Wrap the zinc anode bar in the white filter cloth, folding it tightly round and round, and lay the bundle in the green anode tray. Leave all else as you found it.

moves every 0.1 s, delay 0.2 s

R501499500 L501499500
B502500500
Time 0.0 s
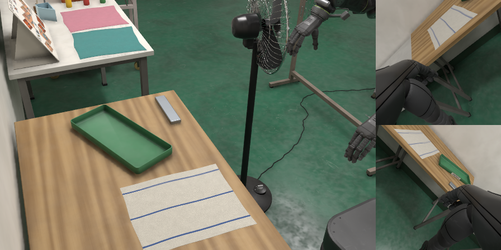C535 R603661589500600500411500454081t513490603i518589604m503590605r489590602l476588586e681639642 L620683477500600500589500546081t513510603i518411604m503410605r489410602l476412586e711664495

B508499499
L501500499 B517499497
R499500498 B526498495
B533498494
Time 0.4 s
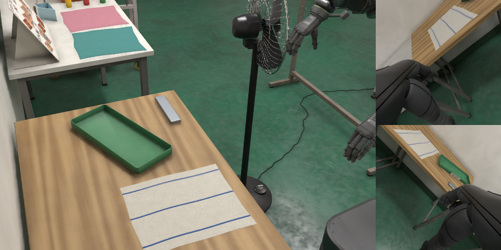C535 R602661589500600500411500454081t513490603i518589604m503590605r489590602l476588586e680639642 L618682477500600500589500546081t513510603i518411604m503410605r489410602l476412586e710664495

B540497494
B547496493
B552496492
B556496490
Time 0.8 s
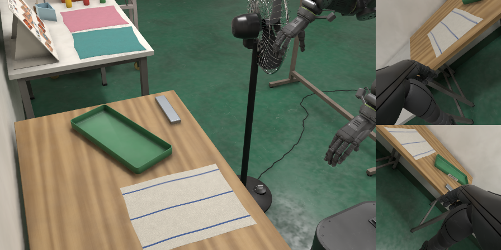C535 R588661584500600500410500456081t513490603i518589604m503590605r489590602l476588586e669639637 L603683472500600500590500545081t513510603i518411604m503410605r489410602l476412586e697664490

B560495490
B563495490
R500500499 B563495490
B563495489
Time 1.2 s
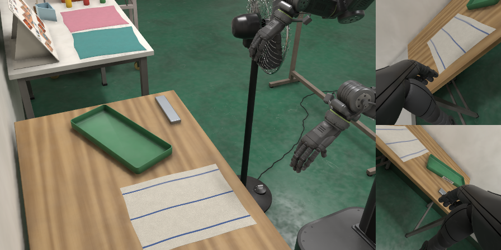C535 R566661578500600500409500458081t513490603i518589604m503590605r489590602l476588586e649639629 L578683466500600500591500542081t513510603i518411604m503410605r489410602l476412586e673664481

B562495490
B560496490
B556496491
B552496491
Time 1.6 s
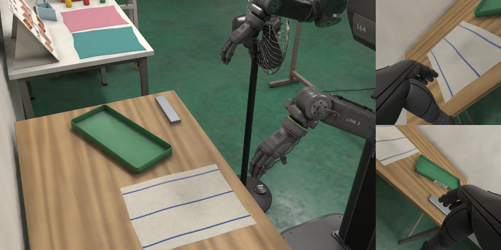C535 R542661572500600500408500461081t513490603i518589604m503590605r489590602l476588586e627639621 L550683460500600500592500539081t513510603i518411604m503410605r489410602l476412586e646664472

B546496493
B539497494
B532498495
B525498495
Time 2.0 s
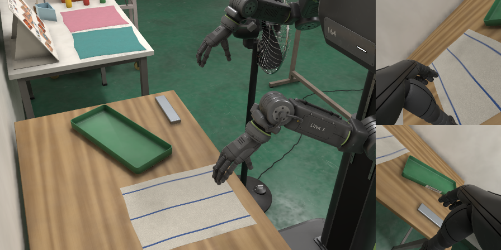C535 R523661568500600500407500463081t513490603i518589604m503590605r489590602l476588586e608639614 L528683455500600500593500537081t513510603i518411604m503410605r489410602l476412586e623664465

B517499497
B508499499
B507496500
B515488500
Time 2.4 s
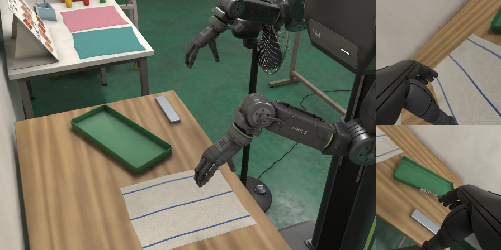C535 R514661566500600500407500464081t513490603i518589604m503590605r489590602l476588586e599639611 L518683454500600500593500536081t513510603i518411604m503410605r489410602l476412586e612664462

B528480500
B536474500
B537473500
B530478500
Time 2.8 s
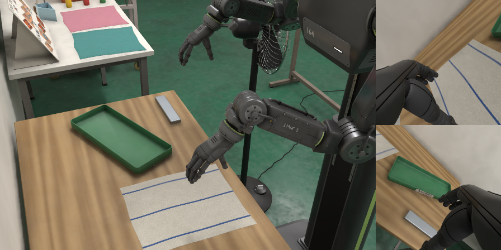C535 R507660569499600500407499464081t513490603i518589604m503590605r489590602l476588586e591639613 L511682456499600500593501536081t513510603i518411604m503410605r489410602l476412586e604664464

B517488500
hold
hold
hold
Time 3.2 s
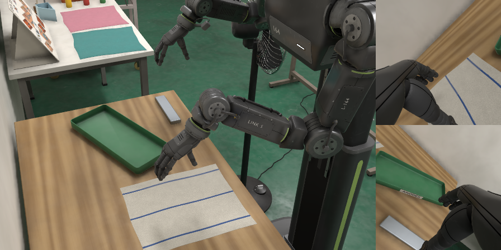C535 R490662573501600500407501464081t513490603i518589604m503590605r489590602l476588586e576639617 L494683460501600500593499536081t513510603i518411604m503410605r489410602l476412586e589664468

hold
hold
hold
hold
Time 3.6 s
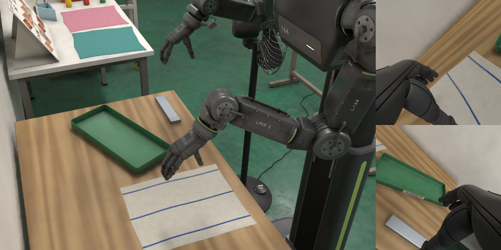C535 R493661572500600500407500464081t513490603i518589604m503590605r489590602l476588586e576639617 L497683459500600500593500536081t513510603i518411604m503410605r489410602l476412586e590664467

hold
hold
hold
hold
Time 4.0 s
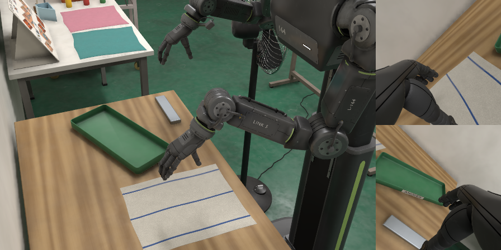C535 R493661572500600500407500464081t513490603i518589604m503590605r489590602l476588586e576639617 L497683460500600500593500536081t513510603i518411604m503410605r489410602l476412586e589664468

hold
hold
L504501496500501500500
L508505490500504500500
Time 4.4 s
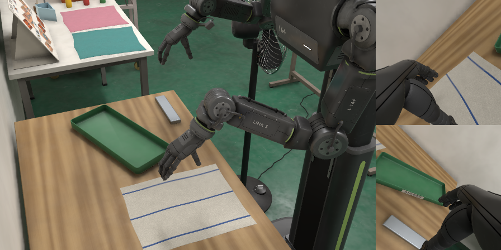C535 R492661573500600500407500464081t513490603i518589604m503590605r489590602l476588586e576639617 L497683460500600500593500536081t513510603i518411604m503410605r489410602l476412586e589664468

L514511481500509499500e515503475
L521515471500513498500e523503460
L528515462500518498500e531500447
L535511455500521499500e538494437
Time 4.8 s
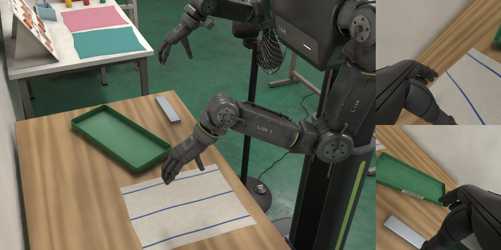C535 R493661573500600500407500464081t513490603i518589604m503590605r489590602l476588586e576639617 L499685456501600500595499530081t513510603i518411604m503410605r489410602l476412586e592664464

L540504451500525500500e543486429
L544494451500527500500e545477424
L545483454500529501500e545466423
L543473460500530501500e542456424
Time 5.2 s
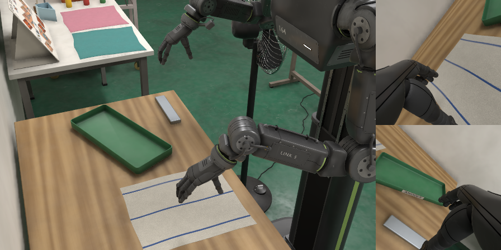C535 R493661572500600500407500464081t513490603i518589604m503590605r489590602l476588586e576639617 L511689441502600499600498504081t513510603i518411604m503410605r489410602l476412586e604663444

L540466467501529501500e537448429
L536461476501528501500e530443437
L530460485502525501500e523443447
L525462493502522501500e517447458
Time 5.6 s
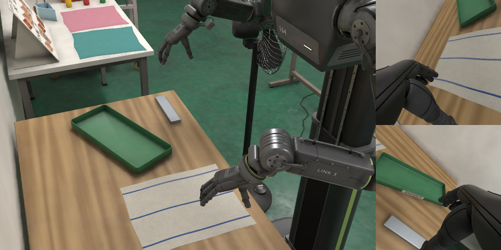C535 R493661572500600500407500464081t513490603i518589604m503590605r489590602l476588586e576639617 L525680427500600498595499470081t513510603i518411604m503410605r489410602l476412586e618650418

L519468497502517500500e511455468
L514476500502512500500e506466478
L508486501502507500500
hold
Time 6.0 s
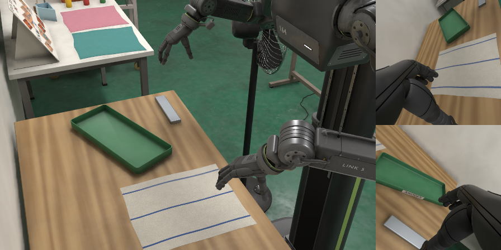C535 R493661572500600500407500464081t513490603i518589604m503590605r489590602l476588586e576639617 L533668424498600500585501447081t513510603i518411604m503410605r489410602l476412586e625631402

hold
hold
hold
hold
hold
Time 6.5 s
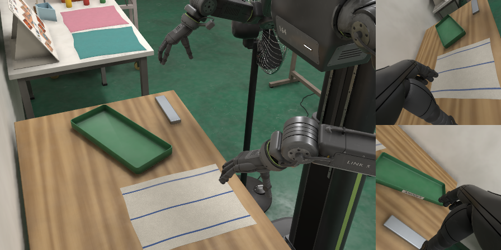C535 R493661572500600500407500464081t513490603i518589604m503590605r489590602l476588586e576639617 L535665425499600501583502444081t513510603i518411604m503410605r489410602l476412586e626626399

hold
L501499501
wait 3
R496506504500497500500t500504501i500496501m500496500r500496500l500497502e497492508 L501500500
R490512507500494500500t500510501i500490501m500490500r500490500l500493504e494484514
R483521512500490500500t500511501i500488501m500488500r500488500l500491504e490482516
R479525515500488500500t500506500i500495500m500494500r500495500l500496502
R480525514500488501500t500504500i500496500m500495500r500495500l500497501
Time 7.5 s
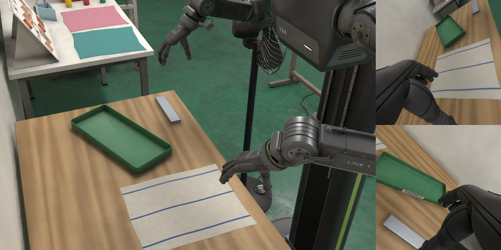C535 R491663573500600500408500461078t513494604i518584605m503585605r490585602l476585588e575637619 L535665425498600501583502444081t513510603i518411604m503410605r489410602l476412586e626627399

R484520511500490501500t500505500i500498500m500499500l500498501
R490512507t500516500i500492500m500495500
Rt500503500i500499500m500499500
Rt500497500m500499500
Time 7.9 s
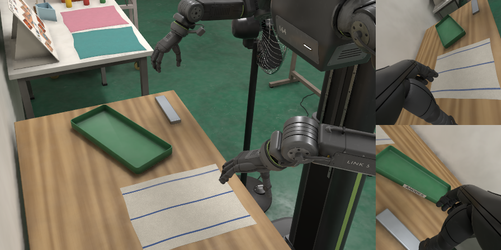C535 R484672578500600500414500448060t513504605i518576606m503577605r490576602l476579590e570632623 L535665425499600501583502444081t513510603i518411604m503410605r489410602l476412586e626626399

hold
hold
hold
hold
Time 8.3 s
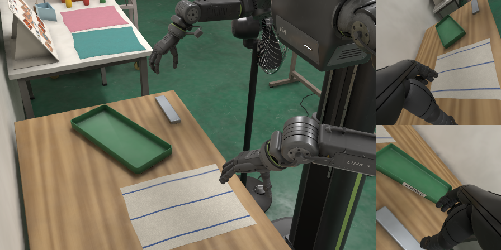C535 R483673578500600500415500447058t513505605i518575606m503575605r490576602l476578591e570632623 L535665425499600501583502444081t513510603i518411604m503410605r489410602l476412586e626626399

R501499500
R502499500
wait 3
R501500500
R501504500e500504501 L501504500e500504499
R501511500e500512501 L501511500e500511499
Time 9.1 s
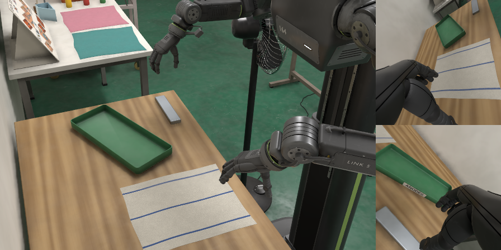C535 R483673578500600500415500447059t513503605i518575606m503575605r490576602l476578591e570632623 L535665425499600501583502444081t513510603i518411604m503410605r489410602l476412586e626626399

R501520500e500521500 L501521500e500520500
R501528500e500526499 L501528500e500526501
R501531500e501528499 L501531500e500529501
R501531500e500528499 L501531500e500529501
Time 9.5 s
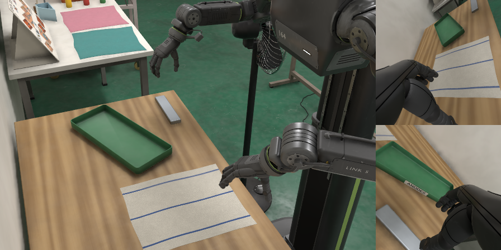C535 R484677578500600500415500447059t513503605i518575606m503575605r490576602l476578591e570636623 L535670425499600501583502444081t513510603i518411604m503410605r489410602l476412586e626630399

R501528501e500527500 L501528501e499528500
R500527501e500527500 L501527501e499528500
R500526500e500527500 L500525500e499527500
R500521500e499525500 L500521500e499525499
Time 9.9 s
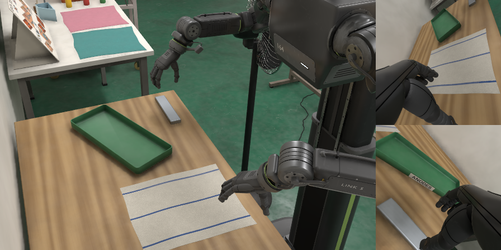C535 R484688578500600500415500447059t513503605i518575606m503575605r490576602l476578591e570645622 L535681425499600501583502444081t513510603i518411604m503410605r489410602l476412586e627639400

R501513500e499519501 L501513500e499518498
L501506500
hold
hold
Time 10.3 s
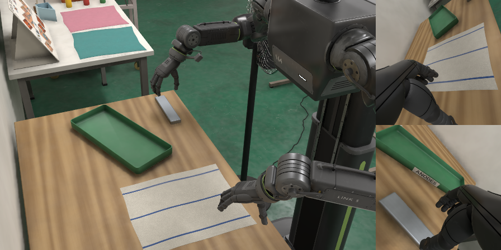C535 R483695578500600500415500447059t513503605i518575606m503575605r490576602l476578591e570654623 L535687425499600501583502444081t513510603i518411604m503410605r489410602l476412586e626648399

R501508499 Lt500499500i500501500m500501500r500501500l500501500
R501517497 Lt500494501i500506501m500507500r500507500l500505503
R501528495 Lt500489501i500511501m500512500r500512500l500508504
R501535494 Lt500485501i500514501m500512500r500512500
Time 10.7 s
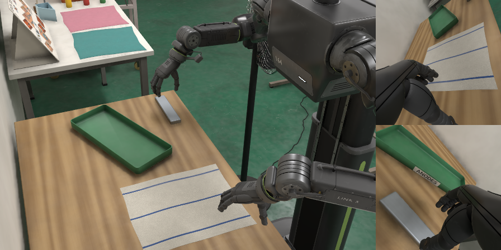C535 R484696578500600500415500447059t513503605i518575606m503575605r490576602l476578591e570655623 L535688425498600501583502444081t513510603i518412605m503411605r490411602l477413586e626649399

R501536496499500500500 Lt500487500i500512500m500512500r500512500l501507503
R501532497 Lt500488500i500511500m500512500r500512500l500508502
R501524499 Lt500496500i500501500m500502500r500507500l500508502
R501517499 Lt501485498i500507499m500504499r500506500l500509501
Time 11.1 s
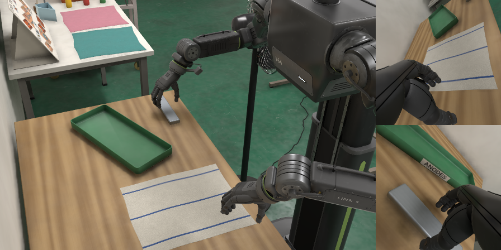C535 R483708576500600499415500447059t513503605i518575606m503575605r490576602l476578591e570659620 L535688425499600501583502444054t513494605i518428606m503426605r490426602l477422590e626649399

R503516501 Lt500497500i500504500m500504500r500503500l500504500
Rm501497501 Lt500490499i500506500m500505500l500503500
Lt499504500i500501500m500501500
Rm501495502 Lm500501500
